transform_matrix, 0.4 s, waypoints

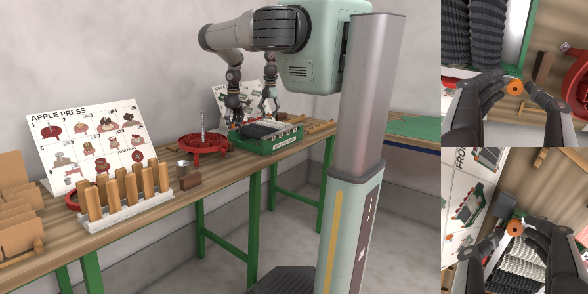R 531 -399 116, -1 0 -100, -85 -52 1, 35, tips 0 -28 145, 23 26 146, 0 25 146, -23 25 147. L 528 -97 113, 1 1 -100, -11 99 1, 35, tips 0 27 145, 23 -25 146, 0 -26 146, -23 -25 147. Base. Camera -423 929 499, 67 -66 -34, -70 -71 -1
right matrix: 0.524 -0.852 -0.007 0.531 -0.852 -0.524 -0.001 -0.399 -0.003 0.006 -1.000 0.116; gripper: 0.035; thumb: 0.000 -0.028 0.145; index: 0.023 0.026 0.146; middle: 0.000 0.025 0.146; ring: -0.023 0.025 0.147
left matrix: -0.994 -0.113 0.005 0.528 -0.113 0.994 0.008 -0.097 -0.006 0.007 -1.000 0.113; gripper: 0.035; thumb: 0.000 0.027 0.145; index: 0.023 -0.025 0.146; middle: 0.000 -0.026 0.146; ring: -0.023 -0.025 0.147
base: 0.000 0.000 0.000

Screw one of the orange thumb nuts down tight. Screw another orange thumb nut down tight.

right matrix: 0.994 -0.112 -0.003 0.529 -0.112 -0.994 0.004 -0.403 -0.003 -0.004 -1.000 0.116; thumb: 0.000 -0.027 0.145; middle: 0.000 0.026 0.147; ring: -0.023 0.024 0.147
left matrix: -0.528 -0.849 0.002 0.530 -0.849 0.528 0.012 -0.099 -0.011 0.005 -1.000 0.113; middle: 0.000 -0.025 0.147
